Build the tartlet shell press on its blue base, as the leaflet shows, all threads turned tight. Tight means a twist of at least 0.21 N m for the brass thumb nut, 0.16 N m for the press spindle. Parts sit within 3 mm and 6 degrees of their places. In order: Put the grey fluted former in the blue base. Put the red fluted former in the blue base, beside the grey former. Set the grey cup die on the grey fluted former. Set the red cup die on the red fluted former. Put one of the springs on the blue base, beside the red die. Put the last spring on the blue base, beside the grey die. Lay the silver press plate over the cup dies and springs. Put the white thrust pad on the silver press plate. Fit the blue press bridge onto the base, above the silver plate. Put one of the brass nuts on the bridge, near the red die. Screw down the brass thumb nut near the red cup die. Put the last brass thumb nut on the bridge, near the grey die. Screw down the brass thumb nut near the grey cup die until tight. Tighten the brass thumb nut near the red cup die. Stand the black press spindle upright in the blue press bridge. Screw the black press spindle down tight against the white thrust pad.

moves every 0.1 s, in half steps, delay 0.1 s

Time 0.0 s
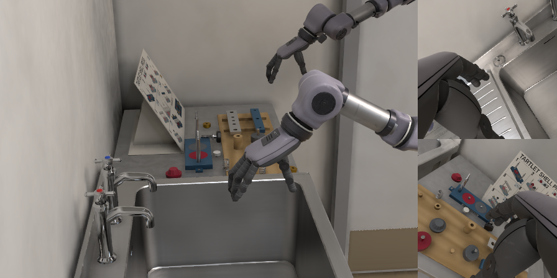C524 R560671751500600500400500496096t515488623i526605624m505606625r484606622l460602603e660606781 L522657534500600500600500504096t515512623i526395624m505394625r484394622l460398603e618640551

hold
Rm500498500
Rm500481499r501490501l500498501
Rm500456485r504458494l505476507
Rm500445462r505437467l511447495
Ri500499500m500459456r503449447l512440467
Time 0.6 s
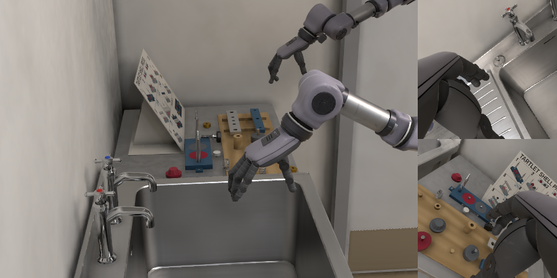C524 R560671751500600500400500496080t515488623i526605624m505561609r488562614l466574610e660606781 L522657534500600500600500504096t515512623i526395624m505394625r484394622l460398603e618640551

Rm500482469r501478457l507462454
Rm500496487r500496479l501490466
Ri500501500m500499494r500499493l499502485
Ri500499501m500500496r500500495l500501494
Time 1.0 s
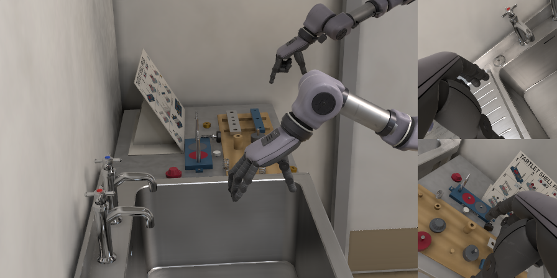C524 R560671751500600500400500496071t515488623i526605624m505543577r489539570l473538563e660606781 L522657534500600500600500504096t515512623i526395624m505394625r484394622l460398603e618640551

R494504497501498501500t500503501i499492501m500500497l500500496 L507494502
R486512491501494501500t500507501i499488501 L517484500
R473524478504488501500t500510501i499488500 L534470498
R461534468508480503500t500511501i499490500 L547456499
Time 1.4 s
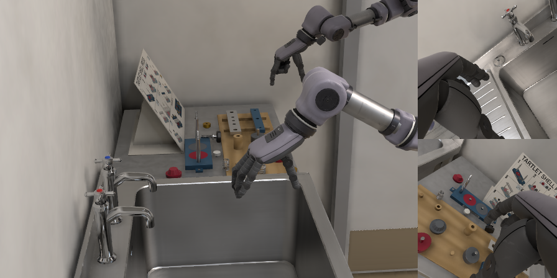C524 R557674750499600502400499491058t515495624i525593626m505543575r489540566l473538559e661623771 L526653534500600500600500504096t515512623i526395624m505394625r484394622l460398603e622640548

R450544457510474504500t500510500i500495500 L555448500
R444550454511472506500t500510500i500495500 L557448501
R440554452511470506500t500505500i499493500m500500499 L549456502
R440554452511470506500t501520499i498477497m500500497r500501498l500500498 L534470501
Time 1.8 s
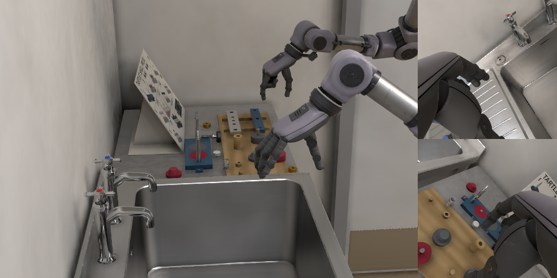C524 R545685740495600508404497471043t515506625i524585626m505543574r489540566l473538559e651648745 L537643534500600499600500504096t515512623i526395624m505394625r484394622l460398603e631636536

R443548455511472506500t500501500i500499500m500500499r500501500l500499500 L518484502
R450544460511476506500t500499500m500500501l500500501 L507492502
R461534471508480506500i501512501r500500501l500500501
R472524480506486503500
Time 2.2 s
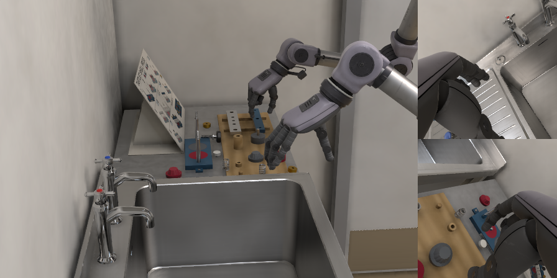C524 R534694731488598513412496453039t515509625i524583626m505543574r489541566l473538560e639654729 L540640534500600500600500504096t515512623i526395624m505394625r484394622l460398603e634634533

R486512488
R496504496501498501500
hold
hold
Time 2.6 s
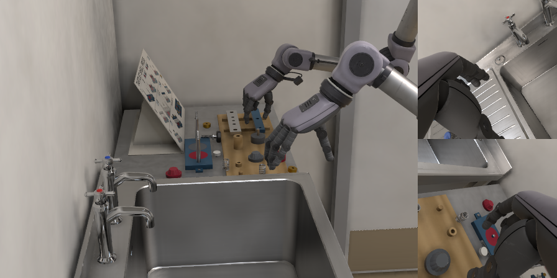C524 R532696729487598515414496450040t515509625i524584626m505544574r489541566l473538559e637655727 L540641534500600500600500504096t515512623i526395624m505394625r484394622l460398603e634634533

hold
R500506500 L500506500
R500518500e499516501 L500518500e500518500
R500534500e499534501 L500534500e499534499
R501546501e500542500 L500546500e501544499
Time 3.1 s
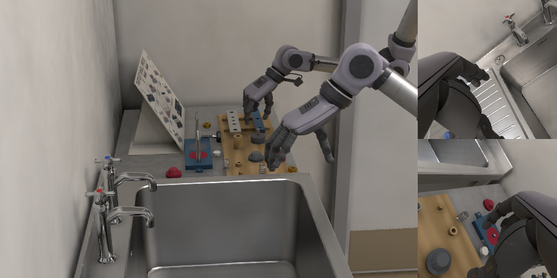C524 R532699729487598514413496450040t515509625i524584626m505544574r489541566l473538559e638658727 L540644534500600500600500504096t515512623i526395624m505394625r484394622l460398603e634638533

R500548500e500540500 L500548500e504544501
R500542500e499540499 L500544500e501540501
R500540500e500540500 L500540500e500540500
R500540500e499540501 L500540500e500540500
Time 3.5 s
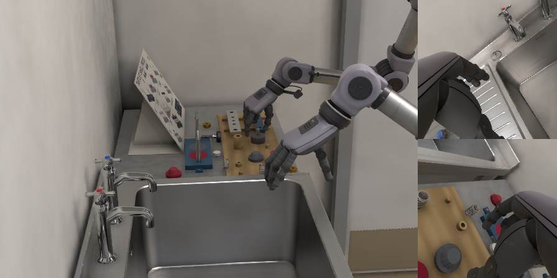C524 R532709729487598514413496450040t515509625i524584626m505544574r489541566l473538559e638667726 L540654534500600500600500504096t515512623i526395624m505394625r484394622l460398603e634648533

R500538500e499540501 L500538500e500540500
R500534500e499540501 L500534500e499538499
R500524500e499536504 L500524500e496532496
R500510500e500520503
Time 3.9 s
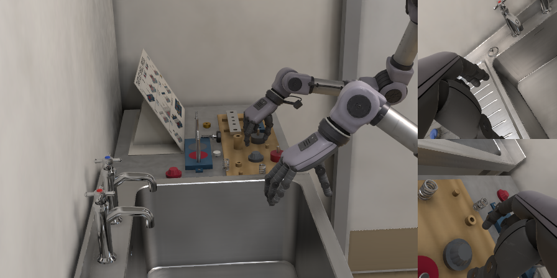C524 R532717729487598514413496450040t515509625i524584626m505544574r489541566l473538559e638676727 L540662534500600500600500504096t515512623i526395624m505394625r484394622l460398603e634656533

hold
hold
hold
hold
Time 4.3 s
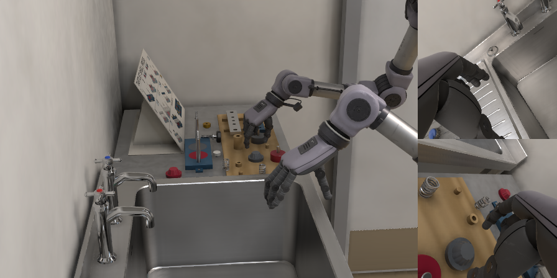C524 R532718729487598514413496450040t515509625i524584626m505544574r489541566l473538559e638676727 L540662534500600500600500504096t515512623i526395624m505394625r484394622l460398603e634656532

R500514500
R500528500
R500540500
R500546500
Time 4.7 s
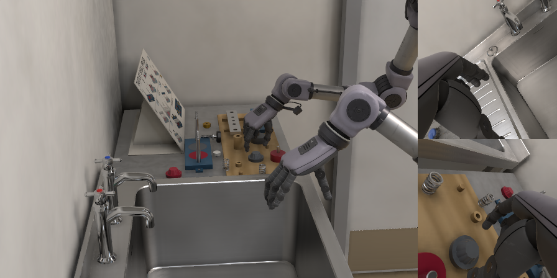C524 R532723729487598514413496450040t515509625i524584626m505544574r489541566l473538559e637677725 L540662534500600500600500504096t515512623i526395624m505394625r484394622l460398603e634656532

R500540500
R500528500
R500514500
R500506500
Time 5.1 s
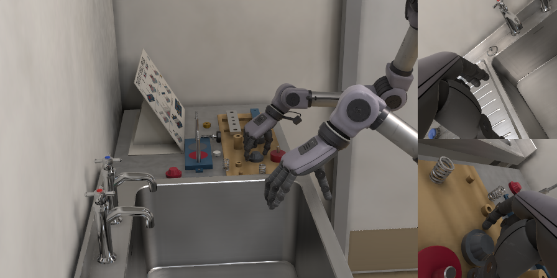C524 R532730730487598514413496450040t515509625i524584626m505544574r489541566l473538559e637677724 L540662534500600500600500504096t515512623i526395624m505394625r484394622l460398603e634656532

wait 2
Rt500503500i500496500
Rt500504500i500495500
Ri500495500
Ri500495500
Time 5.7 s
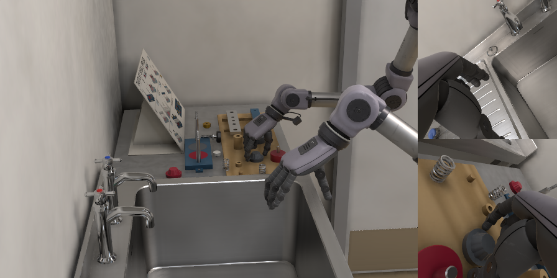C524 R532730730487598515413496450038t515509625i524581626m505544574r489541566l473538559e637677724 L540663534500600500600500504096t515512623i526395624m505394625r484394622l460398603e634656532

Rt500503500i500495500
Ri499495500
Rt500503500i499495500
Rt500504500i499495500
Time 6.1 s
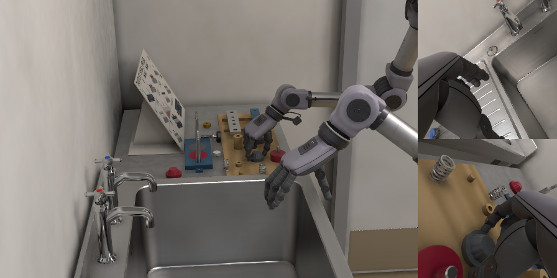C524 R532730730487598515413496450033t515511625i523575626m505544574r489541566l473538559e637677724 L540663534500600500600500504096t515512623i526395624m505394625r484394622l460398603e634656532

Ri500500499
Rt501505500i500495499m500500499
Rt501511499i499489498m500500497r500500497l500500498
Rt502516498i499484497
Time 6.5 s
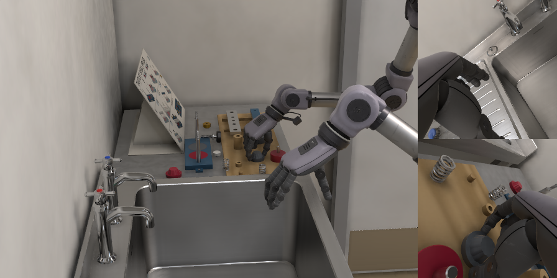C524 R532730730488598515413496450031t515512625i523573625m505544573r489541565l473538559e637677724 L540663534500600500600500504096t515512623i526395624m505394625r484394622l460398603e634656532

Rt502517498m500500497r500500497l500500497
Rt502518497i499484496m500500497r500500497
Rm500500497l500500498
Rt502517498m500500497r500500497l500500498
hold
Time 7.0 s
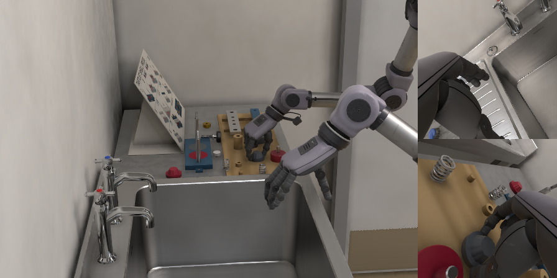C524 R532730729487598514413496450030t514513624i523572625m505544568r489541561l473538555e637677724 L540663534500600500600500504096t515512623i526395624m505394625r484394622l460398603e634656532

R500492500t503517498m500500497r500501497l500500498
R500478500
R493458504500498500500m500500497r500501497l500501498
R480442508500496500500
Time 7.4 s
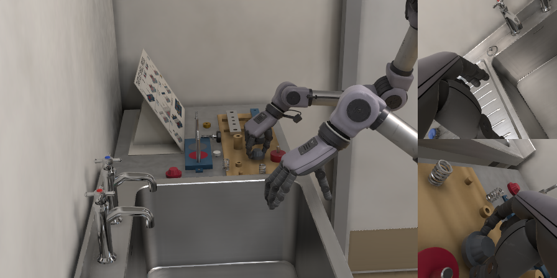C524 R532727729487598514414496450030t514513624i523572625m505544565r488542558l473538554e637677724 L540663534500600500600500504096t515512623i526395624m505394625r484394622l460398603e634656532

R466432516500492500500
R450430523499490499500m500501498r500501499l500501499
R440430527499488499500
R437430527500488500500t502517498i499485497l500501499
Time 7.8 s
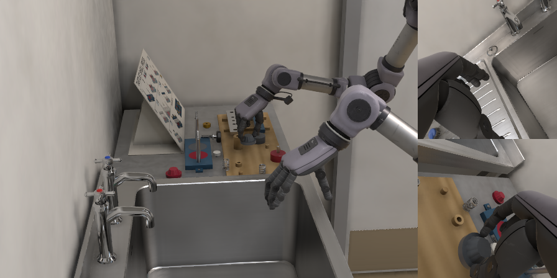C524 R521710734487598513418496444011t516526623i522559622m505545563r488543556l472539552e625672731 L540663534500600500600500504096t515512623i526395624m505394625r484394622l460398603e634656532

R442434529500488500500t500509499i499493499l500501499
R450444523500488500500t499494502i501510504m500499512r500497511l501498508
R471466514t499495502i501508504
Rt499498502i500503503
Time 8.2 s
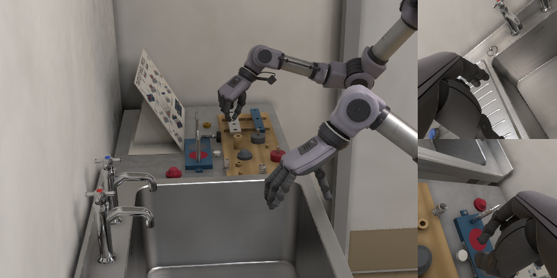C524 R511698739486598512422496437011t515527624i522562625m505543572r489540564l473537558e613664734 L540662535500600500600500504096t515512623i526395624m505394625r484394622l460398603e634656532

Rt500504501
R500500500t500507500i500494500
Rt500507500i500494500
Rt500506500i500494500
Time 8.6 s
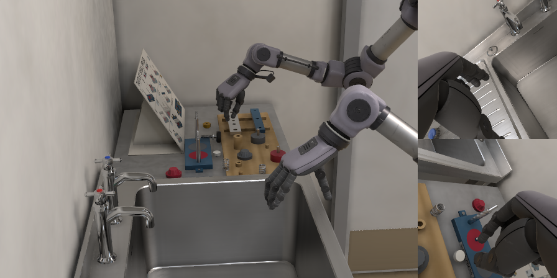C524 R511698739486598512422496437002t515533625i521557626m505544574r489540566l473537560e613664734 L540663534500600500600500504096t515512623i526395624m505394625r484394622l460398603e634656532

Rt500505500i500494500
Rt500505500i500495500
R504504499t500499500i501504500
R511514495t500494500i501509500
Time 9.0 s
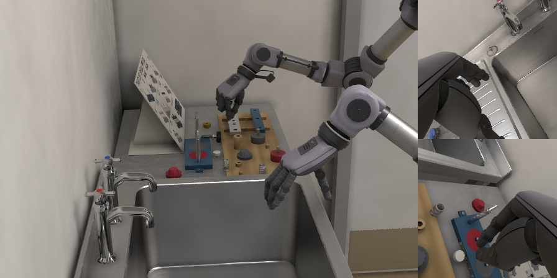C524 R511698739485598512422496437000t515538625i521552626m505544574r489540566l473537560e613665734 L540663534500600500600500504096t515512623i526395624m505394625r484394622l460398603e634656532

R521526490500498500500t500490500i501513500
R537542484t500489500i501512500
R546554481500498500500t500489500i501511500
R544562482500498500500t500489500i501511500
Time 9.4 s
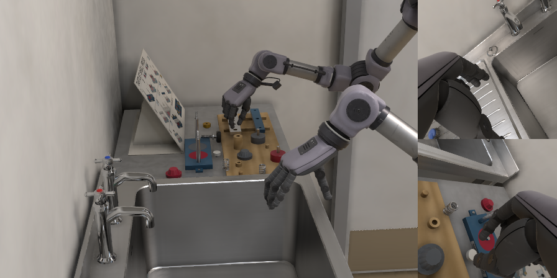C524 R518707736485598512423496436015t515526625i522567626m505544574r489540566l473537560e621669733 L540663534500600500600500504096t515512623i526395624m505394625r484394622l460398603e634656532

R534560486t500489500i501511500
R516546493t500488500i501511500
R504534499t500489500i501510500
R500516500
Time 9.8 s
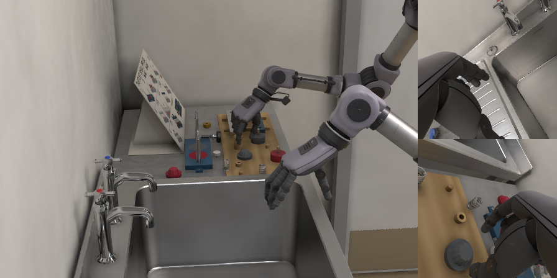C524 R523718734485598512423496436035t515512625i524581626m505544574r489540566l473537560e626672731 L540663534500600500600500504096t515512623i526395624m505394625r484394622l460398603e634656532

hold
hold
hold
R497510500
R497524500
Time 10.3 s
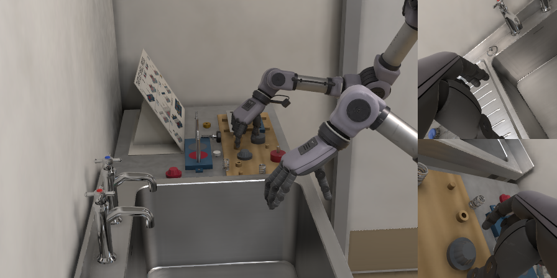C524 R523718734485598512423496436041t515508625i524584626m505544574r489540566l473537560e626672731 L540663534500600500600500504096t515512623i526395624m505394625r484394622l460398603e634656532

R497538500500498500500
R499544501
R499540501
R500530500
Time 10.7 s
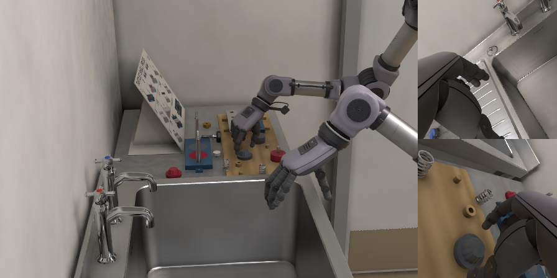C524 R522727734485598512424496435041t515508625i524584626m505544574r489540566l473537560e624672729 L540663534500600500600500504096t515512623i526395624m505394625r484394622l460398603e634656532

R500514500
R500504500
hold
hold
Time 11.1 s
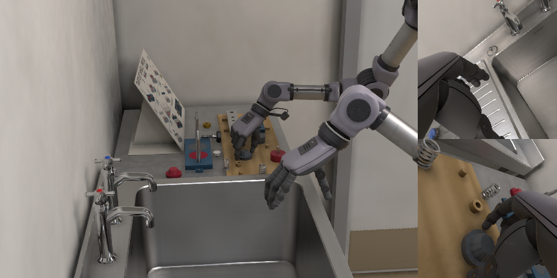C524 R522730734485598512424496435041t515508625i524584626m505544574r489540566l473537560e624672728 L540663534500600500600500504096t515512623i526395624m505394625r484394622l460398603e634656532

Rt500502500i500497500
R500502500t500504500i500496500
Ri500496500
Ri500495500
Ri500495500
Rt500503500i499494500
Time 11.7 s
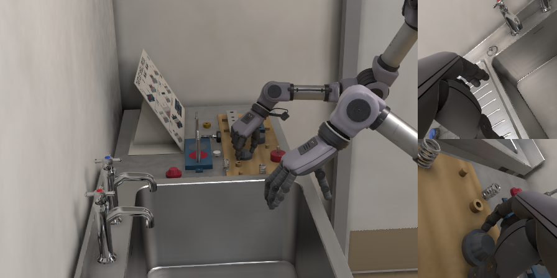C524 R522730734485598512424496435035t515511625i523578626m505544574r489540566l473537560e624672728 L540663534500600500600500504096t515512623i526395624m505394625r484394622l460398603e634656532

Ri499494500
Rt500504500i499494500
Rt500500499i500498500
Rt501506499i500493498m500500499r500500499l500500499
Rt501513499i499487497m500500497r500500497l500500497
Rt501517498i499484496
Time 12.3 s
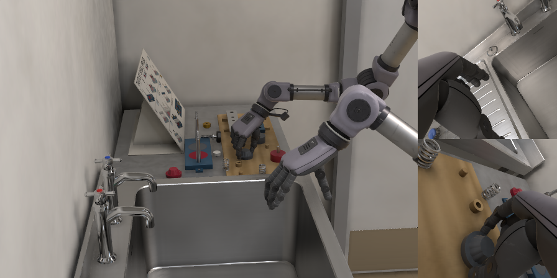C524 R522730734485598512424496435032t515511624i523573626m505544574r489540566l473537559e624672728 L540663534500600500600500504096t515512623i526395624m505394625r484394622l460398603e634656532

Rm500500497r500500497l500500497
Rt502518498i499484496m500500497r500500497l500500498
Rm500500497r500500497l500500498
Rm500500497r500500497l500500498
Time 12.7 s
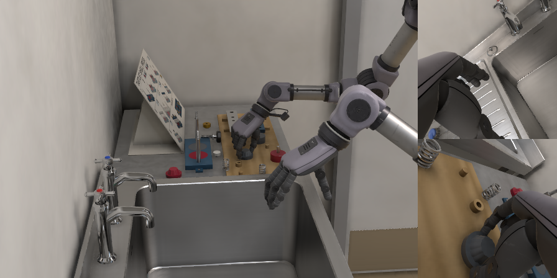C524 R522730734485598512424496435030t513513624i523572625m505544570r489540562l473537555e624672728 L540663534500600500600500504096t515512623i526395624m505394625r484394622l460398603e634656532

Rm500500497r500500497l500501498
R499490501
R499474501m500500497r500501498l500501498
R491454503
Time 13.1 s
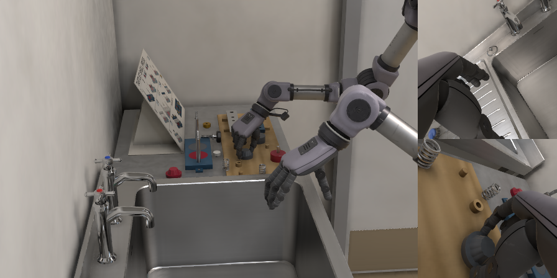C524 R522728734485598512424496435030t513513624i523572626m505544566r489540558l473538553e624672729 L540663534500600500600500504096t515512623i526395624m505394625r484394622l460398603e634656532

R480434508
R464418515t504518498m500501498r500501499l500501499
R456410520
R457412519
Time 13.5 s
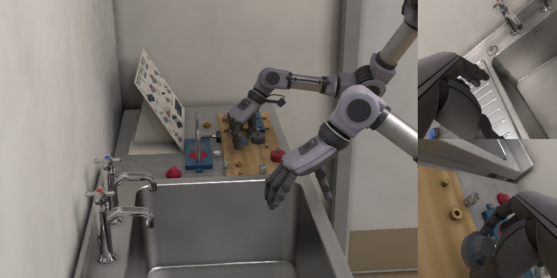C524 R517713736485598512424496435030t514513624i523572626m505544564r488541557l472539551e618668732 L540663534500600500600500504096t515512623i526395624m505394625r484394622l460398603e634656532

R459418518t503517498r500501499l500501499
R464432515499502499500
R474452511
R487472507
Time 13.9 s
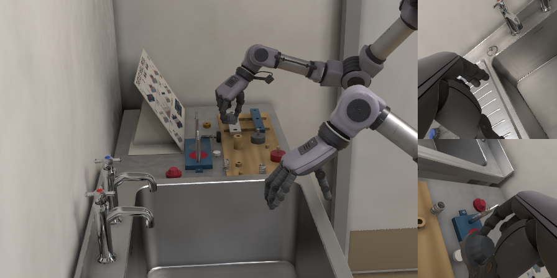C524 R508696740486598512423496436031t515513624i523572626m505545563r488542556l472540550e609662734 L540662534500600500600500504096t515512623i526395624m505394625r484394622l460398603e634656532

hold
hold
R499500499
hold
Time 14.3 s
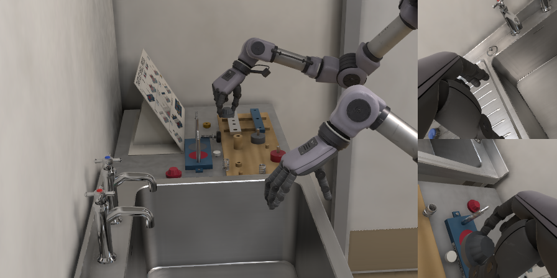C524 R508694741486598512423496436031t515513624i523572626m505545563r488542556l472540550e608661734 L540663534500600500600500504096t515512623i526395624m505394625r484394622l460398603e634656532

B504498500
B515493500
B529486500
B539480500
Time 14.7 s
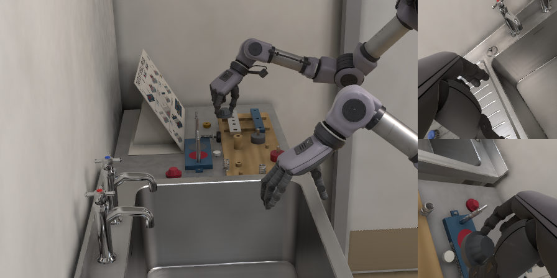C524 R502695743486598511423496436031t515513624i523572626m505545563r488542556l472540550e602661737 L534663537500600500600500504096t515512623i526395624m505394625r484394622l460398603e628656535

B545477500
B542479500
B532485500
R506504497500500500500 B518491500
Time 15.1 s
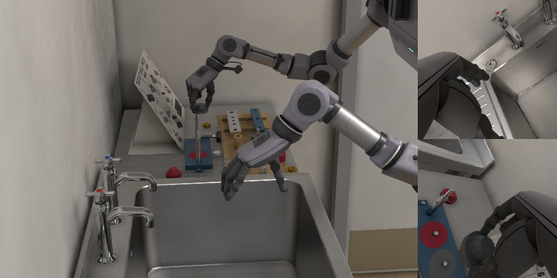C524 R482694752486598512423496436031t515513624i523572626m505545563r488542556l472540550e584661745 L515662546500600500600500504096t515512623i526395624m505394625r484394622l460398603e609656543

hold
hold
hold
hold
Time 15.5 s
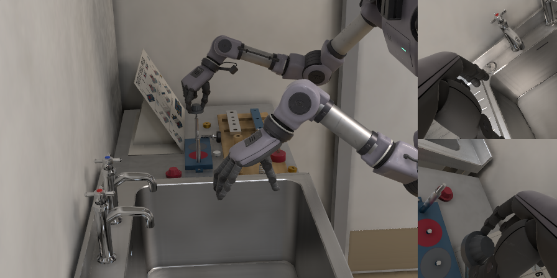C524 R482695752486598512423496436031t515513624i523572626m505545563r488542556l472540550e583661746 L515663546500600500600500504096t515512623i526395624m505394625r484394622l460398603e608656544

hold
hold
hold
hold
R500514500
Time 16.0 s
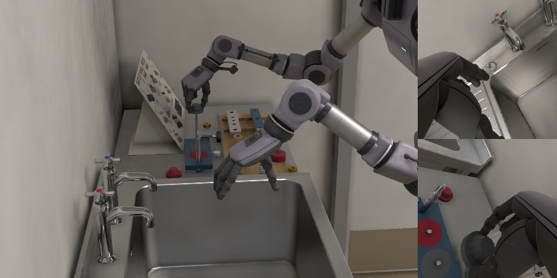C524 R482694752485598512423496436031t515513624i523572626m505545563r488542556l472540550e583661746 L514663546500600500600500504096t515512623i526395624m505394625r484394622l460398603e608656544

R500532500
R501552499
R500564500
R500572500
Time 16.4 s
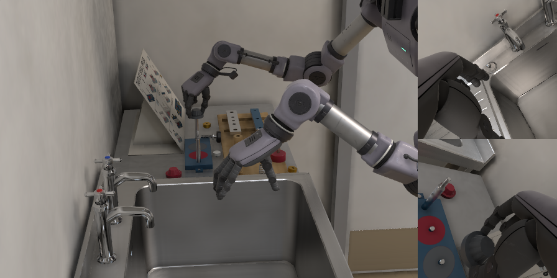C524 R482703752486598512423496436031t515513624i523572626m505545563r488542556l472540550e583663744 L514663546500600500600500504096t515512623i526395624m505394625r484394622l460398603e608656544

R500572500
R500568500
R501564499
R500548500
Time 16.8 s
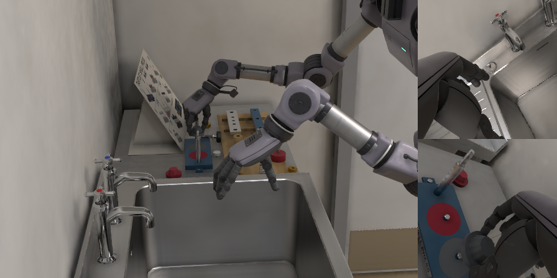C524 R482719752486598511423496436031t515513624i523572626m505545563r488542556l472540550e582663741 L514663546500600500600500504096t515512623i526395624m505394625r484394622l460398603e608656544

R500536500
R500524500
R500520500
R500512500
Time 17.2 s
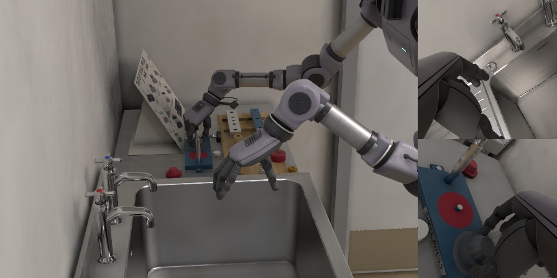C524 R482726752485598512423496436031t515513624i523572626m505545563r488542556l472540550e580663739 L514663546500600500600500504096t515512623i526395624m505394625r484394622l460398603e608656544

hold
hold
R500502500t501513499i499488498
Rt501504500i500496500
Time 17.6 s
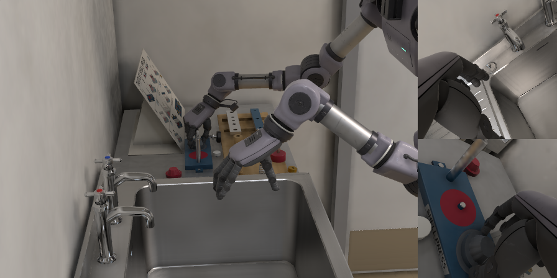C524 R482727752486598512423496436031t515513624i523572626m505545563r488542556l472540550e580663739 L514663546500600500600500504096t515512623i526395624m505394625r484394622l460398603e608656544

Rt500499500i500500499
R500500500i500501500
R500498500t500499500
R500494500i500501500
R500482500t500497500i500502500
R500470500t501494500i501508500m500499503r500499503l500499503
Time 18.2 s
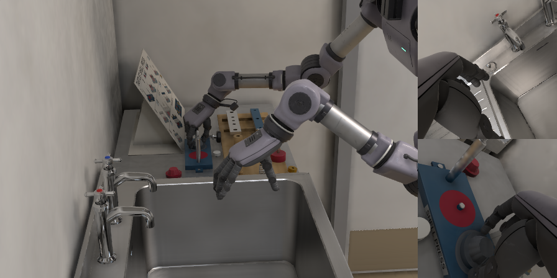C524 R482726752486598512423496436034t514510624i523574626m505545563r488542556l472540550e580663739 L514663546500600500600500504096t515512623i526395624m505394625r484394622l460398603e608656544

R497450494t501495500i501510500m500499507r500499505l501498505
R493432481500502500500t501498500m500498507r500499505l501497506
R481436454500508500500t500502500m500500506r500499506l500499505
R470450426500512500500m500500505r500499505l500500504
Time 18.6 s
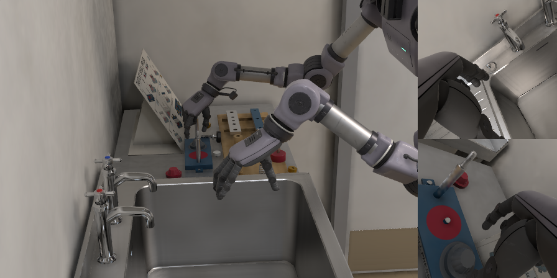C524 R480713747486598512422496438043t515506624i524584626m505543570r489541562l473537557e582664738 L514663546500600500600500504096t515512623i526395624m505394625r484394622l460398603e608656544

R463460410500514500500
R463462410500516500500t500501500
R463462413500516500500r500500501
R463462410500514500500
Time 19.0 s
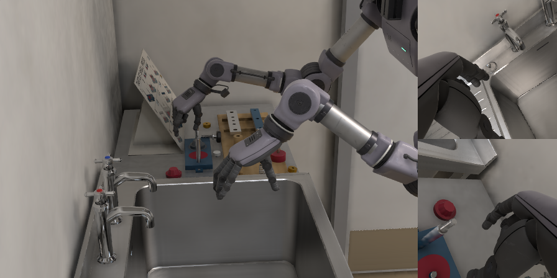C524 R473705730487598513416496447041t515508624i524584626m505543574r489540565l473538559e578665726 L514663546500600500600500504096t515512623i526395624m505394625r484394622l460398603e608656544

R465466412500514500500
R466476413501514501500
R473518434501510501500
R482560456500506500500
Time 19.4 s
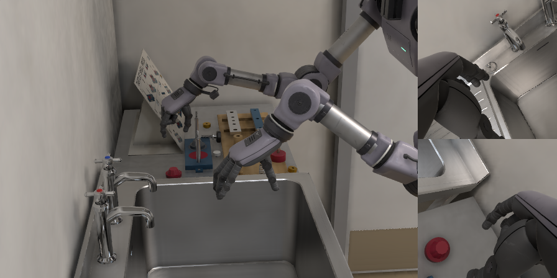C524 R465701710488598515410496456041t515508624i524584626m505543574r489540566l473538559e571660706 L514662546500600500600500504096t515512623i526395624m505394625r484394622l460398603e608656544

R495580480500504500500
R499582496
R500564500
R499542501
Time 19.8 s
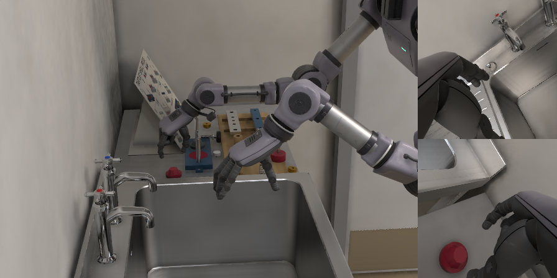C524 R464717707489598515409496458041t515508624i524584626m505543574r489540566l473538559e570659705 L514663546500600500600500504096t515512623i526395624m505394625r484394622l460398603e608656544

R500520500
R501508501
hold
hold
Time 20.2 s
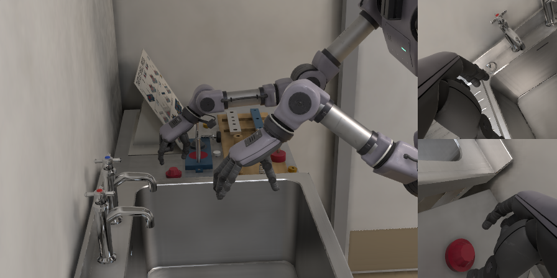C524 R464720707488598515409496458041t515508624i524584626m505543574r489540566l473538559e569659705 L514663546500600500600500504096t515512623i526395624m505394625r484394622l460398603e608656544

R501512501
R501526501
R500540503
R499546501
